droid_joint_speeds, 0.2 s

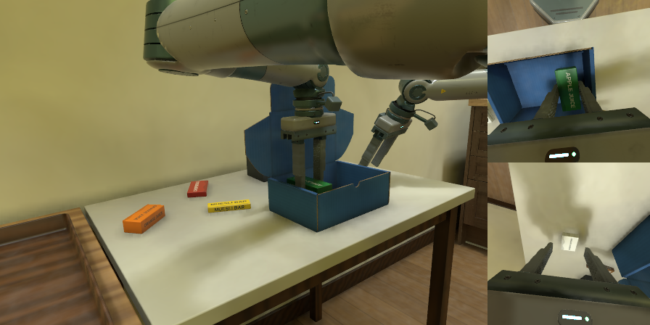R joints 69 58 -76 105 -118 66 -144, 693 -343 48, 46 10 -88, -21 98 0, 80. L joints 93 12 -101 91 93 -80 82, 596 -23 71, 0 1 -100, -6 100 1, 47. Torso joints 616. Base. Camera 11 477 322, 85 -47 -24, -50 -86 -6

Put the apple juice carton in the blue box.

[0.02, 0.00, 0.01, 0.01, 0.01, 0.02, 0.00, 0.37, -0.11, -0.03, -0.13, -0.04, -0.10, 0.15, 0.00, 0.65, -0.011, 0.000, 0.000, 0.00]
